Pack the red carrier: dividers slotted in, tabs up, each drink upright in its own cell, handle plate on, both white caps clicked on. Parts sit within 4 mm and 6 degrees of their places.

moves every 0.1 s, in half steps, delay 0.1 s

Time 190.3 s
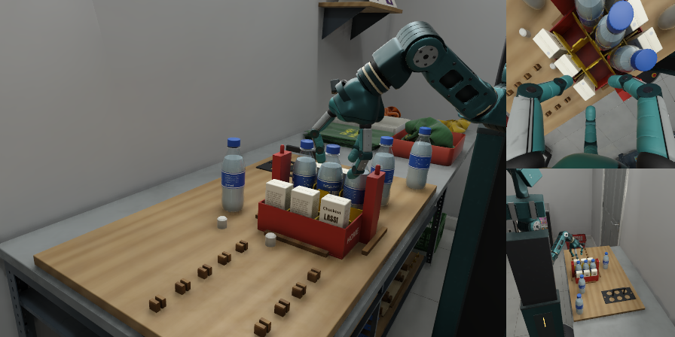C519 R548555435491598518596513475063t500460653i534520653m465520653e627532436

R553466589498530499500
R556480593500532500500
R560490594500534500500
R561496592500536500500
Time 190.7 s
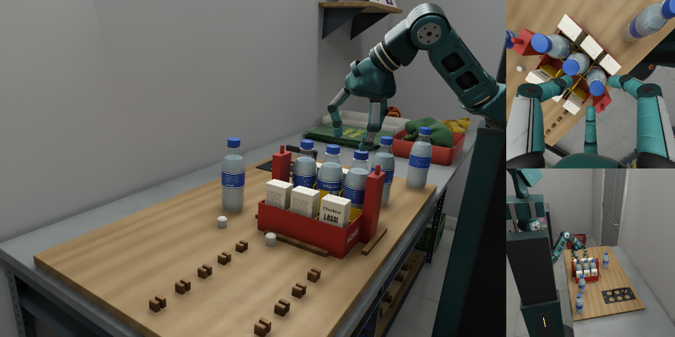C519 R561550455495598518588513454063t500460653i534520653m465520653e633533440

R563498591502536501500
R567500588502538501500
R569500583500538500500
R568500580500538500500
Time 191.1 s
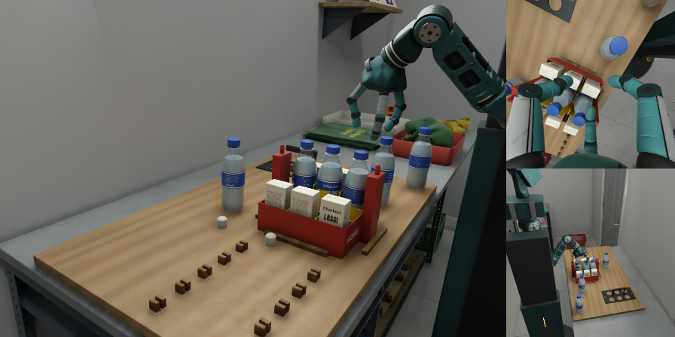C519 R575549474499598518571513431063t500460653i534520653m465520653e640534443

R565498575502538501500
R567500571502538501500
R568500567502538501500
R571500566502538501500
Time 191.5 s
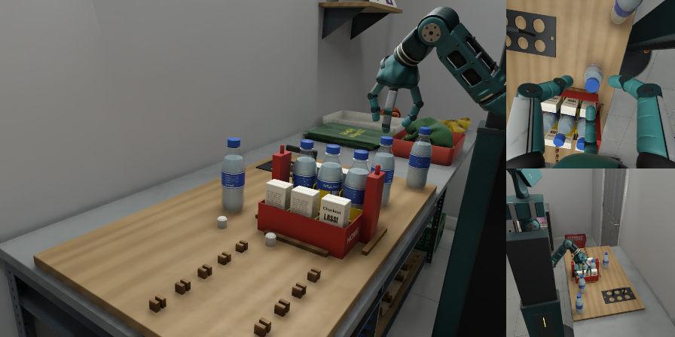C519 R590549489503598517549514414063t500460653i534520653m465520653e645534442

R572498564502538501500
R570498562502538501500
R570500562502538501500
R573500561502538501500
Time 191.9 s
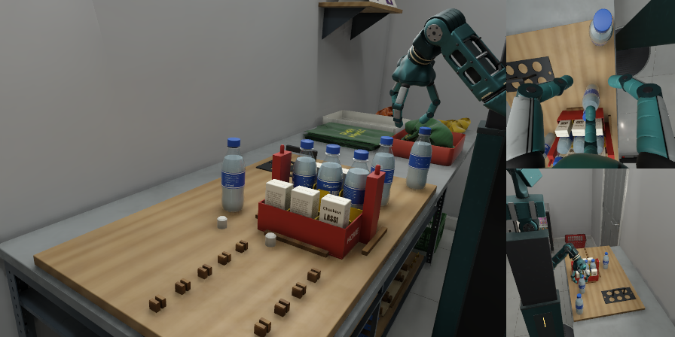C519 R605549503506599516523514404063t500460653i534520653m465520653e646534443

R575500561502538501500
R572500558502536501500
R559508547502530501500
R541516533503520499500
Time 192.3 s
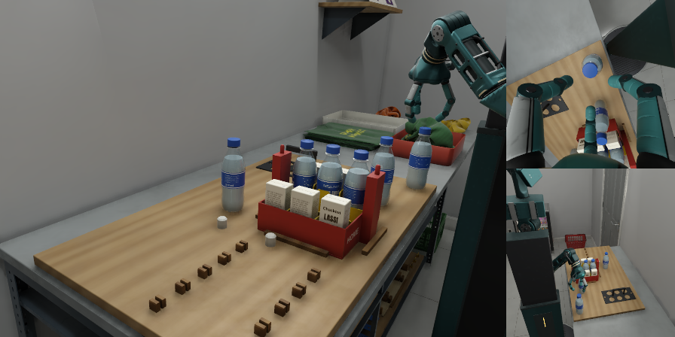C519 R620550514509599514497514401063t500460653i534520653m465520653e645534445

R521512517501510498500
R508504507
hold
hold
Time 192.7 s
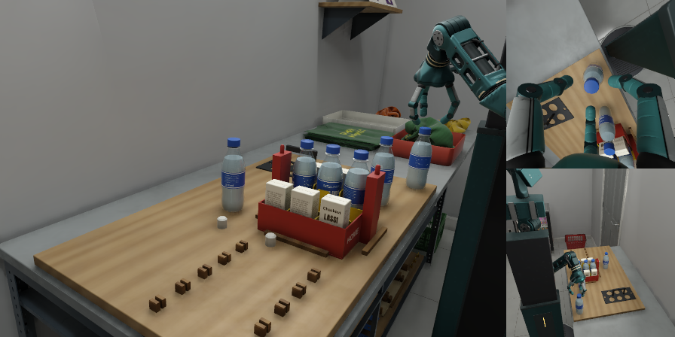C519 R623551517510599514493514401063t500460653i534520653m465520653e645534445

hold
R498524499t500506500i496497500m505497500
R498544499
R498546499502502501500t500506500i496497500m505497500
R498534499t500505500i496497500m505497500
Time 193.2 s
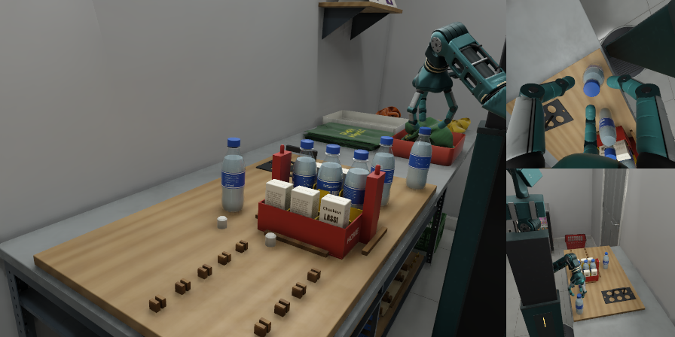C519 R623557517510599514492514401054t500465653i531518652m469518653e647534442

R501520498i496497500
R500506500t500507498i492496498m508495497
Rt500501500i498499500m501499500
hold
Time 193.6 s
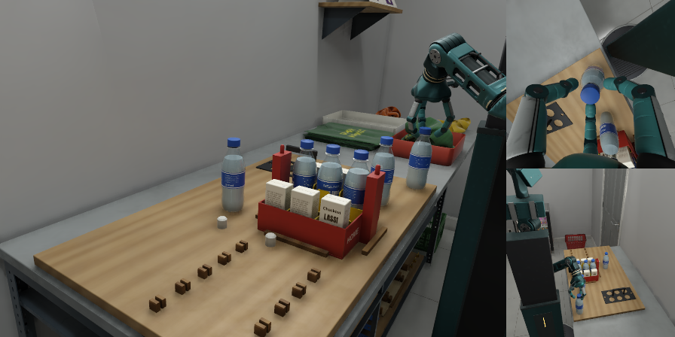C519 R623561517510598514492515402040t500472652i525514652m476514652e648534441

Rt500501501i500500501m500500501
Rt500505500i497498500m504498500
Ri496498500
Rt500506500i496498500m504498500
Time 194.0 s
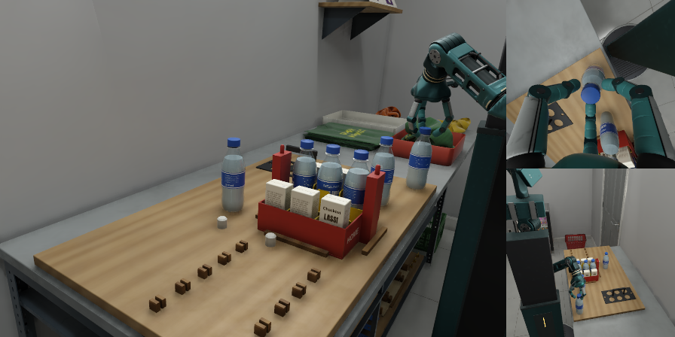C519 R623561517510598514492515402035t500475653i523513652m478513652e648534441

Rt500505500i496498500m504498500
Rt500505500i496498500m504498500
Rt500505500i496498500m504498500
Rt500501500i496498500m501500500
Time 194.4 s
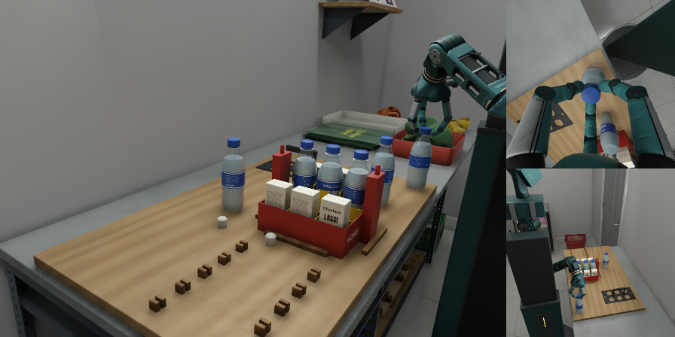C519 R623561517510598514492515402027t500480653i520511653m481511653e648534441

Rt500506497i493496497m508496497
Rt500519490i478487486m523487486
Rt500525486i471483480m530483480
Ri472484481
R500494500
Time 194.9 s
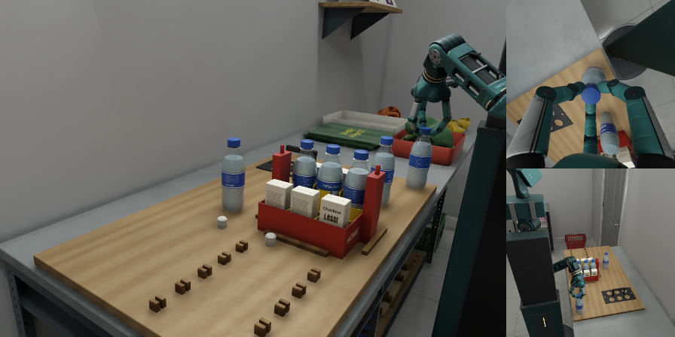C519 R623561517510599514492515401023t500482652i518510652m482510652e648534441

R500478500m528484481
R492460499500496500500
R467446491500488500500
R437442484500480500500t500525485i469482478m531482477
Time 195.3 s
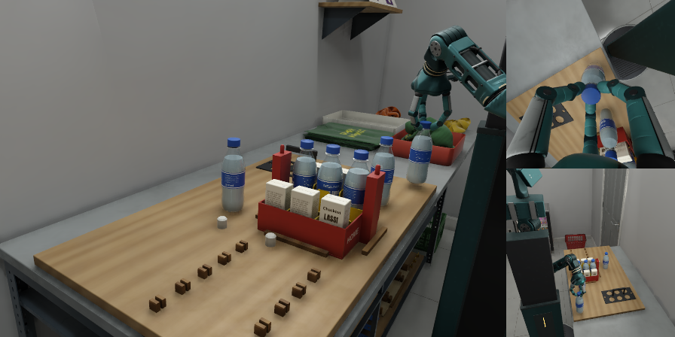C519 R620554516509598515496515401023t500482652i518510652m482510652e646534444

R414446479500474500500t500528483i466481474m534480473
R404452476498470499500t500531480i463479470m537478469
R401456472497470501500
R402456470497472501500
